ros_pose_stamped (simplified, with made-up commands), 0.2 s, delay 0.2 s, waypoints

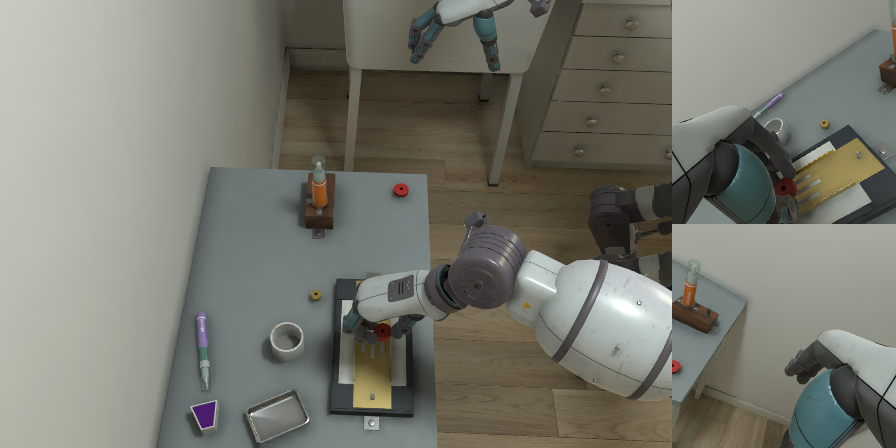R 598 65 178, 0 0 -100, 100 0 0, 119, tips 21 -14 152, 30 130 154, 6 130 155. L 637 586 77, 1 0 -100, -99 -17 -1, 18, tips 22 -40 153, 34 -79 154, 9 -78 154. Base. Camera 608 1097 1054, 12 -57 -81, -98 -20 0
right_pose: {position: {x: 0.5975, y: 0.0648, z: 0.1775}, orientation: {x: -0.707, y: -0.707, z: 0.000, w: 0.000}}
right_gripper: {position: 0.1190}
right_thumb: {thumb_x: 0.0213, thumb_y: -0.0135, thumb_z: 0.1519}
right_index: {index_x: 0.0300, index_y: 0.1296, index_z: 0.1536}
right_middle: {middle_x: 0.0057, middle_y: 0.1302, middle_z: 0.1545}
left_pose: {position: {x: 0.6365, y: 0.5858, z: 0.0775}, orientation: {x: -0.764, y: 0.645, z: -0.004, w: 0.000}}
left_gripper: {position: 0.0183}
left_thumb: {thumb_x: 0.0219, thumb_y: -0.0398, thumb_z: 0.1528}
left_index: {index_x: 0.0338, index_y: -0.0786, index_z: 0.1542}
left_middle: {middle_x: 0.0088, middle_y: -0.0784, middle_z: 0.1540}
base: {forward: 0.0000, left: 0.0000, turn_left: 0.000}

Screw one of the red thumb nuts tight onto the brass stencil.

right_pose: {position: {x: 0.5975, y: 0.0650, z: 0.1773}, orientation: {x: -0.707, y: -0.707, z: 0.000, w: 0.000}}
left_pose: {position: {x: 0.6318, y: 0.6755, z: 0.0719}, orientation: {x: -0.821, y: 0.571, z: -0.002, w: 0.001}}
left_gripper: {position: 0.0036}
left_thumb: {thumb_x: 0.0232, thumb_y: -0.0519, thumb_z: 0.1494}
left_index: {index_x: 0.0329, index_y: -0.0727, index_z: 0.1525}
left_middle: {middle_x: 0.0091, middle_y: -0.0728, middle_z: 0.1522}
